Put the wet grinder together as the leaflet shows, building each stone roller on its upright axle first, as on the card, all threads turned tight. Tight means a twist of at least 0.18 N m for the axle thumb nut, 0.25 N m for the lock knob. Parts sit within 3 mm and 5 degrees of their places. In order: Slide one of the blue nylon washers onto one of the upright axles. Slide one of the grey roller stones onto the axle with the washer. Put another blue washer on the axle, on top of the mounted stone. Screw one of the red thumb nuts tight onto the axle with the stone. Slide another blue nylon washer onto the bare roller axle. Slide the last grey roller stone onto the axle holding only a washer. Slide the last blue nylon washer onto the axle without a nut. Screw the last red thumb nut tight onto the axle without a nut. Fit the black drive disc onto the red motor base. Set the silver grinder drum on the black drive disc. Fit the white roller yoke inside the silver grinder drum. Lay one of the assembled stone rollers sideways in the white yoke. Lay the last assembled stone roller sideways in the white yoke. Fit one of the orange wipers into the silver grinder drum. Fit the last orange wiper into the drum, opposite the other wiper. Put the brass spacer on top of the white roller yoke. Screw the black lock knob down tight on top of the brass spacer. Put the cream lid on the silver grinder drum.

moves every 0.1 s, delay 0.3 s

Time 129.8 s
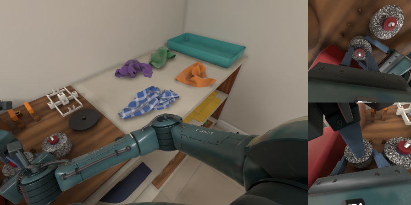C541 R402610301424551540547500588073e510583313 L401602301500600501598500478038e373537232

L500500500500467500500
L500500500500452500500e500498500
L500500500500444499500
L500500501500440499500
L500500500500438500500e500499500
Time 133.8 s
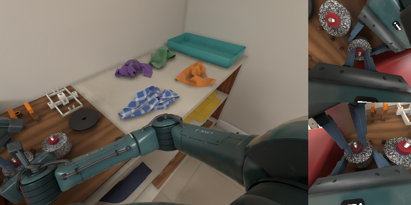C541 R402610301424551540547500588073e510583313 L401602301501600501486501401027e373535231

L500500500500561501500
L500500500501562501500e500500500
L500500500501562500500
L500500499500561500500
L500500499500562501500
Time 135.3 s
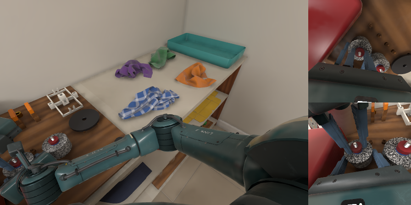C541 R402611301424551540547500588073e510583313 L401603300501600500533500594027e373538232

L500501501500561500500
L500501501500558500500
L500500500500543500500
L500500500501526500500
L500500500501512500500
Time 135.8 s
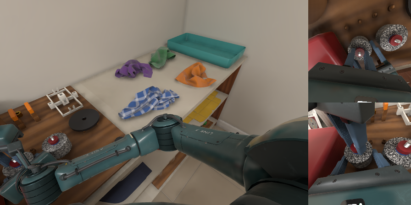C541 R402610301424551540547500588073e510583313 L401603301500600500599500512027e373537232

L500500500500504500500
hold
hold
L500500500500500500510
L500500500500500500509
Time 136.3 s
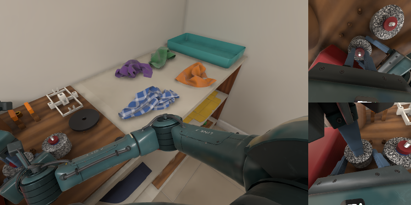C541 R402610301424551540547500588073e511583313 L401603300500600500598500478027e373538232

hold
hold
L500500500500491500500
L500500500500475500500
L500500500500459499500e500499500
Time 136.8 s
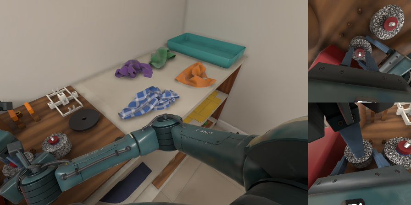C541 R402610301424551540547500588073e511583313 L401603300500600500598500478037e373538232

L500500500500447499500
L500500500500441500500e500498500
L500501500499439500500
L500500501500439500500e500498500
L500500500500439499500
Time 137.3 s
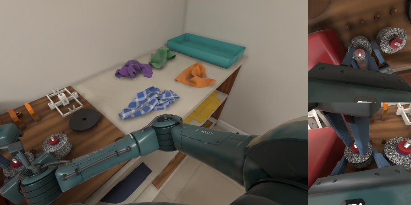C541 R402611301424552540547500588073e511583313 L401603300501600500591499541036e373538232

L500500500500438499500
L500500500499438499500e500499500
L500500500499439500500
L500500500500439500500e501497502
L500501500500439500500
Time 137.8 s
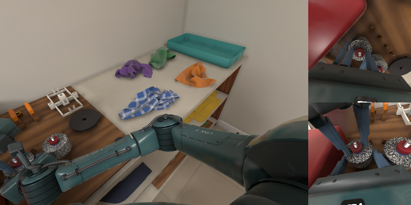C541 R402611301424551540547500588073e511583313 L401603300501600500504500600036e373538232

L500500500500438500500
L500500500500439499500e500498499
L500500500500439499500
L500499500500438499500
L501500500499438499500
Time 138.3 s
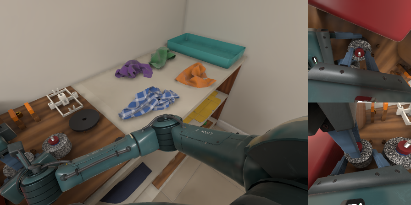C541 R402611301424551540547500588073e511583313 L401603301501600501412501548036e373538232

L500500500499439499500e500497500
L500500500500439500500
L500500501500438500500
L500501500500438499500
L500500500500439499500e500499500
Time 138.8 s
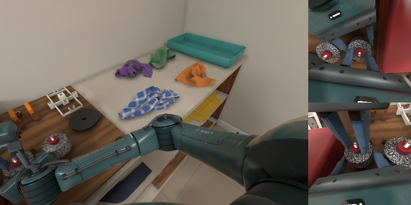C541 R402611301424552540547500588073e511583313 L401603301501600501418502442036e373537231

L500499500500439500500
L500499500500439500500e501497502
L500500500500439499500
L500500500500448499500
L500501499499465500500
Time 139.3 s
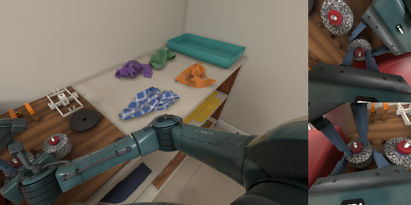C541 R402611301424551540547500588073e511583313 L401604301500600501516501401036e373537232

L500500500500482500464
L500500501500493500500e501496502
hold
L500500500
L500500500500509500500
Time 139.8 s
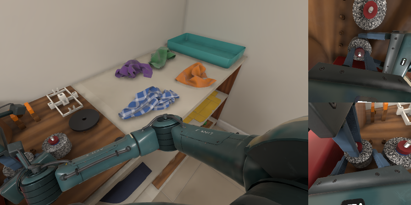C541 R402611301424551540547500588073e511583313 L401603301500600501574500432028e373537232

L500500500500525500500
L500500500500541500500
L500500500500553500500
L500500500501558500500e500500500
L500500500501560500500
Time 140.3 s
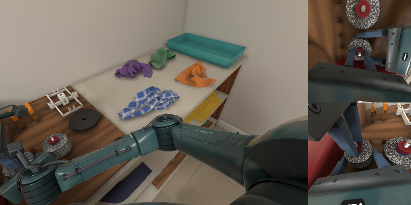C541 R402610301424551540547500588073e511583313 L401603301500600501556500417027e373536232

L500500500500561501500
L500500500500561501500e500501500
L500500500500561500500
L500500500501561500500e500498499
L500500500501560500500
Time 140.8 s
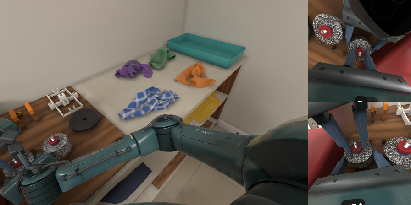C541 R402611301424551541547500588073e511583313 L401604301501600501456501410027e373537231

L500500500500560501500
L500500500500561501500
L500500500500561500500e500498500
L500500500500560500500
L500500500500560500500
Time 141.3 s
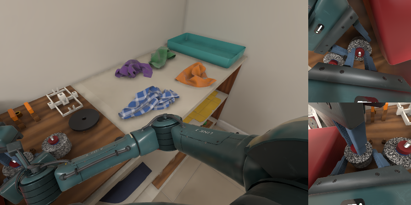C541 R402610301425552541547500588073e510583313 L401603301501600500400501498027e373537232

L500500500501561500500
L500500500501561500500e500501500
R500500500 L500500500500561501500
L500500500500561501500e500498500
L499500500501561501500
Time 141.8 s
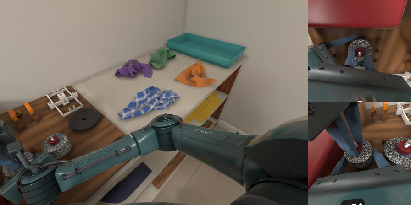C541 R402611301425552541547500588073e510583313 L401603301502600500453501588026e373538232

L499500500501560500500
L499500500500561500500e500499500
L500500500500561501500
L500500500501552501500
L500500500501535500500
